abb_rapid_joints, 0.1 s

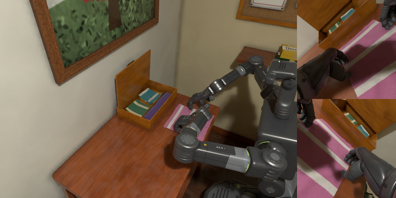R joints 117 64 -118 125 56 -53 65, 479 -231 24, 0 4 -100, 98 18 0, 32, tips 15 23 124, 21 71 125, 4 70 125, -13 71 122, -27 73 109. L joints 104 20 -102 113 52 -76 94, 479 -20 23, 0 -5 -100, -99 14 -1, 32, tips 15 -23 124, 21 -70 125, 4 -71 126, -12 -71 121, -28 -73 109. Torso joints 183. Camera 237 894 982, 37 -69 -62, -88 -47 0
T_ROB_R: MoveAbsJ [117.5,64.2,-118.4,125.1,56.3,-53.1,64.6], vmax, fine, tool0;
T_ROB_R: g_MoveTo 32.4;
T_ROB_R: Set_thumb [14.6,23.0,123.8];
T_ROB_R: Set_index [21.4,70.8,124.9];
T_ROB_R: Set_middle [3.7,70.1,125.1];
T_ROB_R: Set_ring [-12.6,70.6,121.9];
T_ROB_R: Set_little [-27.4,72.9,109.5];
T_ROB_L: MoveAbsJ [104.0,20.3,-101.7,113.3,51.7,-75.7,94.3], vmax, fine, tool0;
T_ROB_L: g_MoveTo 32.4;
T_ROB_L: Set_thumb [14.7,-23.2,124.2];
T_ROB_L: Set_index [20.8,-70.2,125.1];
T_ROB_L: Set_middle [4.0,-71.0,125.6];
T_ROB_L: Set_ring [-12.4,-70.9,121.4];
T_ROB_L: Set_little [-27.9,-72.8,109.5];
Set_torso [182.5];

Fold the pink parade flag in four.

T_ROB_R: MoveAbsJ [116.3,64.2,-118.6,125.0,54.9,-52.5,65.2], vmax, fine, tool0;
T_ROB_R: g_MoveTo 32.8;
T_ROB_R: Set_thumb [14.3,22.8,123.8];
T_ROB_R: Set_index [21.3,70.8,124.8];
T_ROB_R: Set_middle [3.3,70.8,126.0];
T_ROB_R: Set_ring [-12.6,70.8,121.9];
T_ROB_R: Set_little [-27.3,73.1,109.5];
T_ROB_L: MoveAbsJ [103.1,20.1,-102.2,113.3,50.5,-75.5,94.8], vmax, fine, tool0;
T_ROB_L: g_MoveTo 32.1;
T_ROB_L: Set_thumb [14.5,-23.0,124.2];
T_ROB_L: Set_index [20.8,-70.6,125.4];
T_ROB_L: Set_middle [4.1,-70.9,125.6];
T_ROB_L: Set_ring [-12.4,-70.9,121.7];
